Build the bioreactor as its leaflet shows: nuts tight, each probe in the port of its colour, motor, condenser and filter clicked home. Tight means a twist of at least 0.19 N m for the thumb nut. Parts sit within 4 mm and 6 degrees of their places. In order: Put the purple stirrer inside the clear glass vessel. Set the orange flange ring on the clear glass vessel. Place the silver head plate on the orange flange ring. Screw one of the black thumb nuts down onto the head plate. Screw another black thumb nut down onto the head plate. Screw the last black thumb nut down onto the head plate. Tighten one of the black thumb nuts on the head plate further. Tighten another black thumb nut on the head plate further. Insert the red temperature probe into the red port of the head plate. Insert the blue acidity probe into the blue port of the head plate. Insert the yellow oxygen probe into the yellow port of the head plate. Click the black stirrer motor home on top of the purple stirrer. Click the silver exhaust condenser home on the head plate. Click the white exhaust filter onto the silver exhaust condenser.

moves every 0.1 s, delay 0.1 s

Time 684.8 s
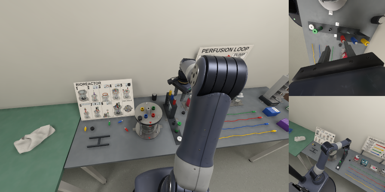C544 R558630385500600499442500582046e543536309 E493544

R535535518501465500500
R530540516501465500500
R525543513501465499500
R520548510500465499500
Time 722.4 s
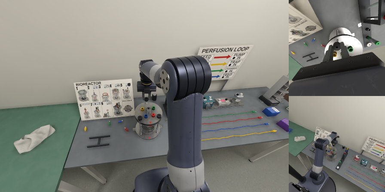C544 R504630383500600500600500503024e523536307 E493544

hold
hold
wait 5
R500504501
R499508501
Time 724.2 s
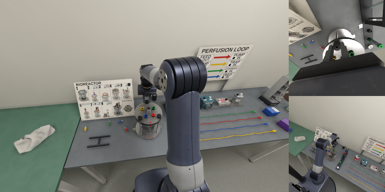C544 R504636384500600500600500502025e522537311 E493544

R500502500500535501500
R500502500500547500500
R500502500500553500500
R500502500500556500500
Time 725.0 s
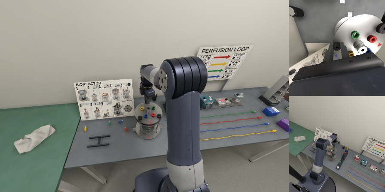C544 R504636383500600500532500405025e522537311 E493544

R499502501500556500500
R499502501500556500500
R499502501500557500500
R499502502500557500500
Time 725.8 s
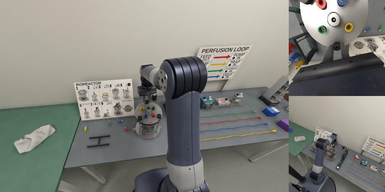C544 R504636383500600500402500478025e522537311 E493544

R500502502501557500500
R500502502501557500500
R500502502500556500500
R501502502500556500500
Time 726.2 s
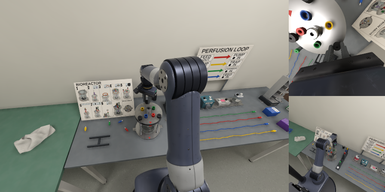C544 R504636383500600500419500558025e522537311 E493544

R501502502500556500500
R501502502500556499500
R501502502500556499500
R501502501500557500500
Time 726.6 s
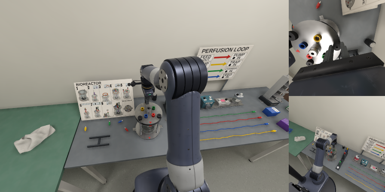C544 R504636383500600500499500600025e522537311 E493544

R501502501500556500500
R501502501500554500500
R501502501500550500500
R501502501500538500500
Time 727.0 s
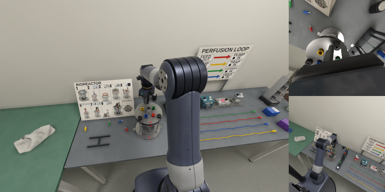C544 R504636383500600500565500576025e522537310 E493544

R501502500500525500510
R501502500500513500506
hold
hold
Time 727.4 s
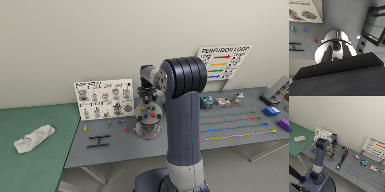C544 R504637383500600500590500544030e522537310 E493544

hold
R500496500
R500494500500496500500
R501496499500477500500
R501498499500456500500
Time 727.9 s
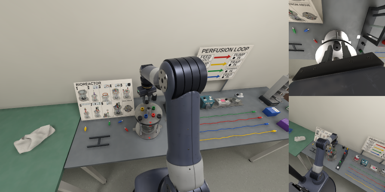C544 R504636384500600500589500546031e522537310 E493544

R501499499500447500500
R501500499500444500500
R501500499500444500500
R500499499500444500500
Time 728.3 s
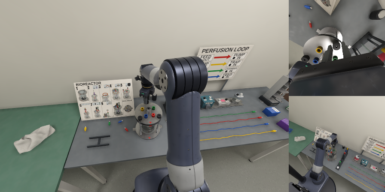C544 R504636384500600500536500593031e523537310 E493544

R500499499500444501500
R501500499500444501500
R501500500500445500500
R501499500500445500500
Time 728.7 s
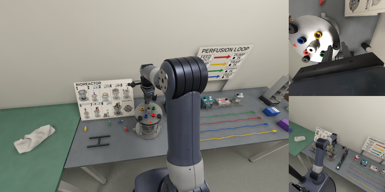C544 R504636383499600500454500589031e523537310 E493544

R501499499500444500500
R501500499500445500500
R500500499500444500500
R500499499500444500500
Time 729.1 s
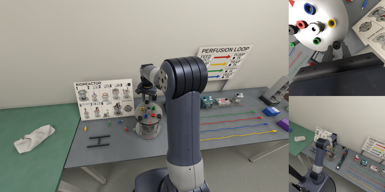C544 R504636384500600500403500526031e523537310 E493544

R501499499501444500500
R501499499501445500500
R501499499500445500500
R501499500500444500500
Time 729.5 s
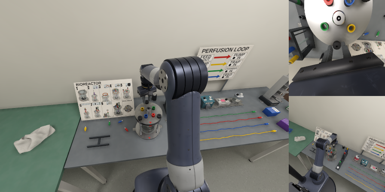C544 R504636383500600500422500437031e523537310 E493544

R501500500500445500500
R500500499500444500500
R500500499500444500500
R501499499500444500500
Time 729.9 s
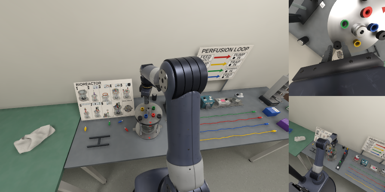C544 R504636384500600500484500401031e523537310 E493544

R501499499500444500500
R501499499500445500500
R501499499500444500500
R501500499500445500500
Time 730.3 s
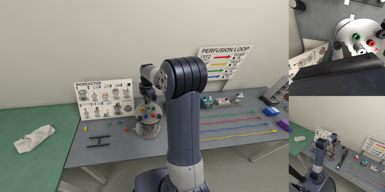C544 R504636383500600500563500423031e523537310 E493544

R500500500501445501500
R500499499500448501500
R501499499500467500500
R501499500500489500500
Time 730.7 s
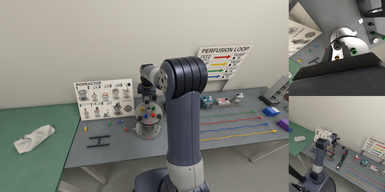C544 R504635383500600500600500499031e523537310 E493544

hold
R501500499500500500469
hold
hold
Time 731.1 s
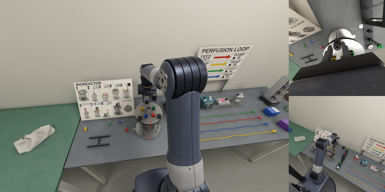C544 R504636384500600500600500503029e523537310 E493544

R500499499
hold
hold
R500499499501518500500
R500499499500536500500
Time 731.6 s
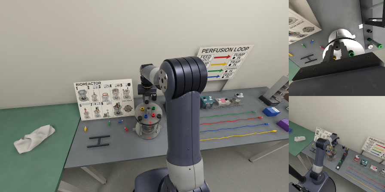C544 R504636384500600500600500500024e522537310 E493544

R500499499500547500500
R500499499500553500500
R499499499500556500500
R499499500500556500500
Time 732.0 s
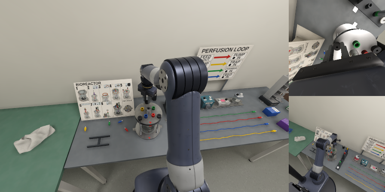C544 R504636383500600500575500434024e522537310 E493544

R499499500500556500500
R499499500500556500500
R498499500500556500500
R498499501500556501500
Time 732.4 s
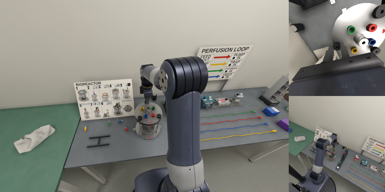C544 R505636383500600500501500400024e522537310 E493544

R498499501500557501500
R498499502500556501500
R498499502501556501500
R499499502501556501500
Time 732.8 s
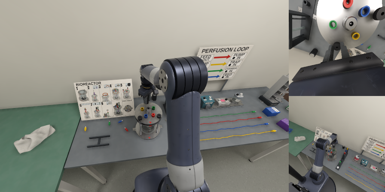C544 R504636383500600500426500432024e522537310 E493544

R499499503501556500500
R499499503501556500500
R499499503501557500500
R500499503501556500500
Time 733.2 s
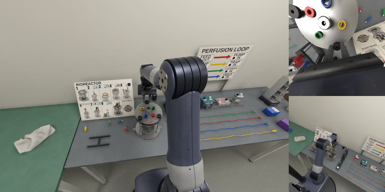C544 R504636383500600499400500509024e522537310 E493544

R500499503501556500500
R501499503501556499500
R501499503501557499500
R502499503501556499500
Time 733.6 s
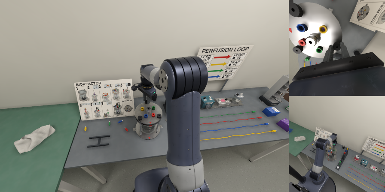C544 R504636383499600500441500580024e523537310 E493544

R502499502500556499500
R502499502500556499500
R502499501500556499500
R502499501500556500500
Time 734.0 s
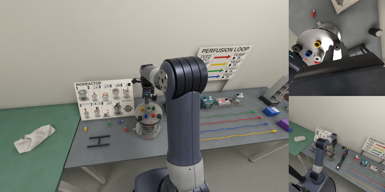C544 R504636383500600500520500598024e523537310 E493544

R502499501500554500500
R502499500500550500500
R502499500500538500500
R501499500500525500510
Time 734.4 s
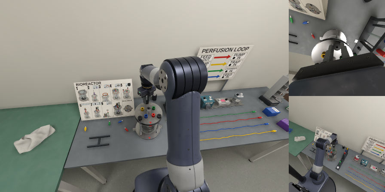C544 R504636383500600500582500557024e523537310 E493544

R501499500500512500507
hold
R501499499
R501499499500496500500
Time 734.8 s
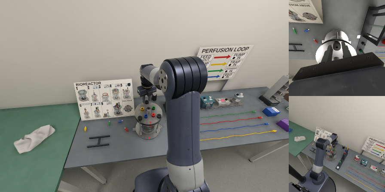C544 R504636384500600500590500544031e523537310 E493544

R501499499500477500500
R501499499500456500500
R500499499500446500500
R500499499500445500500
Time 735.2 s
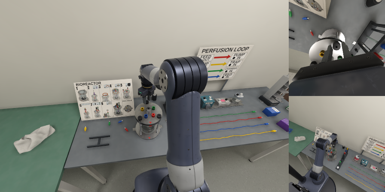C544 R504636384500600500563500578031e523537310 E493544

R501500499500444500500
R501500499500445500500
R501499499500445500500
R501499499500445500500
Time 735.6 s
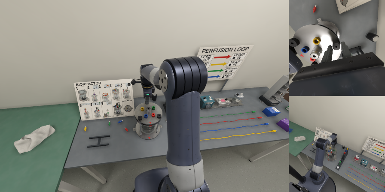C544 R504636384500600500484500599031e522537310 E493544

R501499499500444501500
R500500500500445501500
R500499500500444500500
R501499499500444500500
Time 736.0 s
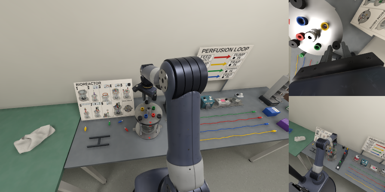C544 R504636384499600500416499555031e523537310 E493544

R501499499500444500500
R501500499500444500500
R500500499501444500500
R501499499501445500500
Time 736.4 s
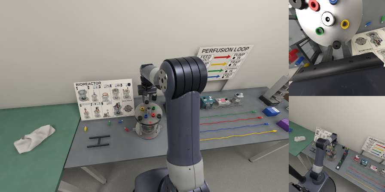C544 R504636384500600500404500473031e523537310 E493544

R501499499500445500500
R501499500500444500500
R501499500500444500500
R501499499500444500500
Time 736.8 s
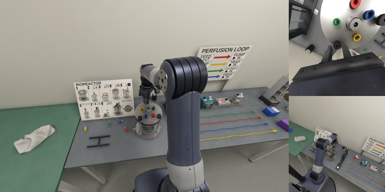C544 R504636384500600500465500406031e523537310 E493544

R500500499500445500500
R500500499500445500500
R501499499500444500500
R501499499500445500500
